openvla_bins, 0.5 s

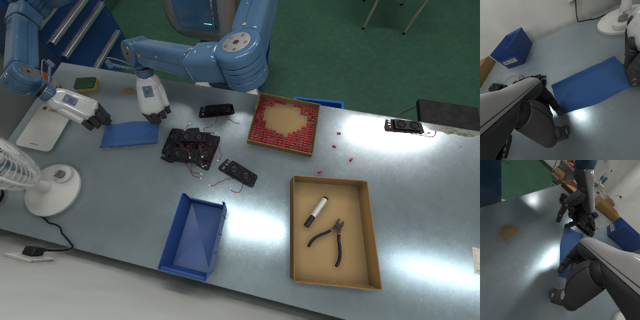R -618 -173 953, -9 36 93, 98 21 2, 27, tips 21 33 177, 21 101 178, 9 61 105, -14 57 94, -30 56 85. L -376 -200 959, -12 22 97, -22 -96 19, 15, tips 21 -41 177, 21 -91 177, 9 -62 106, -14 -57 94, -30 -56 84. Camera 830, -2 -38 -93

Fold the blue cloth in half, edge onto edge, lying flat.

125 128 128 128 128 128 47 128 128 128 129 127 128 128 128 128 128 128 128 128 128 128 128 128 128 128 128 128 34 128 128 128 128 128 128 128 128 128 128 128 128 128 128 128
